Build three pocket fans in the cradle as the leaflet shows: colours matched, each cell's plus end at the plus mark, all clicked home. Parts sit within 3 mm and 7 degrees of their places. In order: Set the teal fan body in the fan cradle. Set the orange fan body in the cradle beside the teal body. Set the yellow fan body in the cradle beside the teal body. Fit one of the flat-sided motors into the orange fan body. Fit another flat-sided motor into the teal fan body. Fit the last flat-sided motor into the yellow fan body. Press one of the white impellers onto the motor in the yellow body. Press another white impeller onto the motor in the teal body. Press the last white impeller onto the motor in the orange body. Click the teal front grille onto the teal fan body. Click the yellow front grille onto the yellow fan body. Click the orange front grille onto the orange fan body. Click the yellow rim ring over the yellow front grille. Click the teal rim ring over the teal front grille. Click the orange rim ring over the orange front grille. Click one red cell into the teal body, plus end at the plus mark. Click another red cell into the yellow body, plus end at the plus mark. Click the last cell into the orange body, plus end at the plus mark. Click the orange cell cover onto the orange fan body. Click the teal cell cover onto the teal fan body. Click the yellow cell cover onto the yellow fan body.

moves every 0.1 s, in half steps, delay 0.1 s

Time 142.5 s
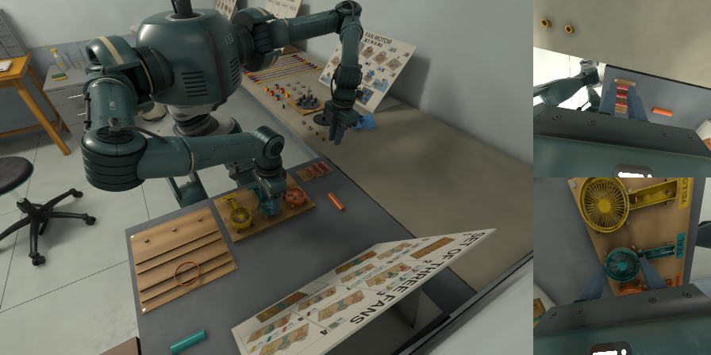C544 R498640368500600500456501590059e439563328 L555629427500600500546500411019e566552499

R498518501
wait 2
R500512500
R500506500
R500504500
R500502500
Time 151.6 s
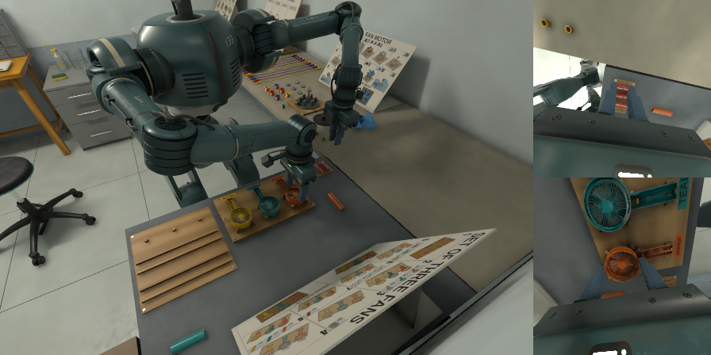C544 R518639377500600500454500589059e457565338 L556629427500600500546500411019e566553499

R500508500
R501510502
R500512500
R498516501
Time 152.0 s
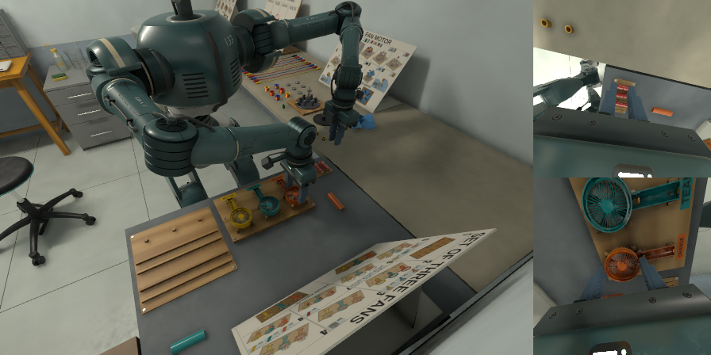C544 R518640377500600500454500589059e457566339 L555629427500600500546500411019e566553499

R498518501
R498520501
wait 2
R500512500
R500506500
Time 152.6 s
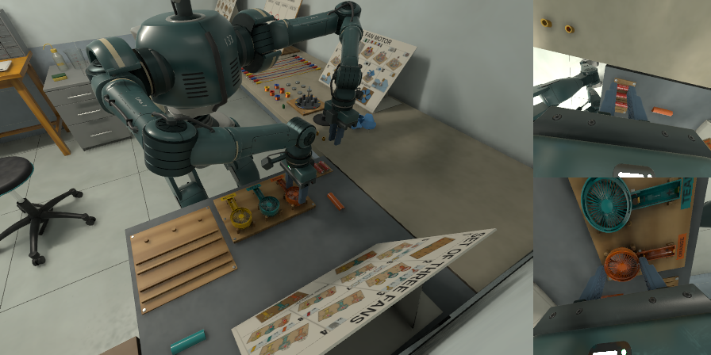C544 R518641377501600500454500589059e457566339 L555629427500600500546500411019e566553499

R500504500
R500502500
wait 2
R498502501500500500510 L500500500500500500539
R498502501500500500508
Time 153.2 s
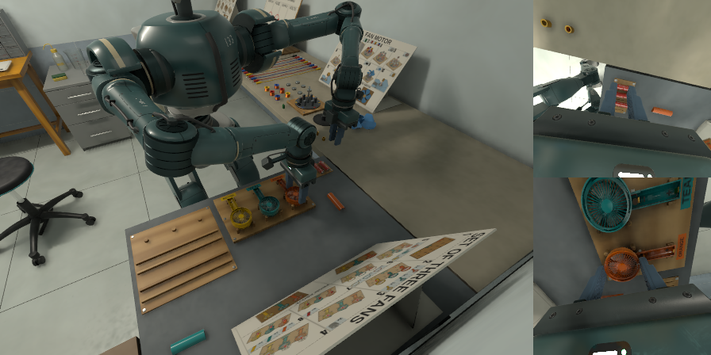C544 R518641377500600500454500589059e457566339 L556629427500600500546500411019e566553499

R500500500
hold
hold
hold
